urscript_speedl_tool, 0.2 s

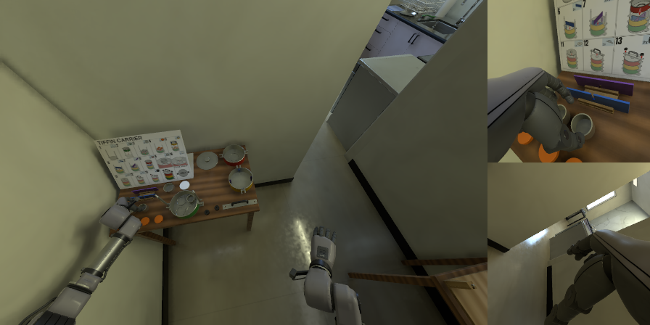R 303 731 73, 45 88 17, 18 -27 95, 96, tips 15 -12 123, 26 105 124, 5 106 125, -16 106 122, -40 102 103. L -544 816 257, 12 98 18, 85 -1 -52, 32, tips 15 -14 124, 23 -78 125, 5 -43 74, -11 -40 66, -27 -38 59. Base. Head 12 58. Camera 886, 0 84 54, 100 0 0

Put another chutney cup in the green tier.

speedl(in_tool([0.000, 0.000, 0.000, 0.00, 0.00, 0.00]), a=5) # right
rq_move(0) # right
set_thumb([0.000, 0.000, 0.000]) # right
set_index([0.000, 0.000, 0.000]) # right
set_middle([0.000, 0.000, 0.000]) # right
set_ring([0.000, 0.000, 0.000]) # right
set_little([0.000, 0.000, 0.000]) # right
speedl(in_tool([-0.019, -0.003, 0.108, 0.00, 0.00, 0.00]), a=5) # left
rq_move(170) # left
set_thumb([0.000, 0.000, 0.000]) # left
set_index([0.000, 0.000, 0.000]) # left
set_middle([0.000, 0.000, 0.000]) # left
set_ring([0.000, 0.000, 0.000]) # left
set_little([0.000, 0.000, 0.000]) # left
set_base([0.000, 0.000, 0.00])
set_head([0.00, 0.00])
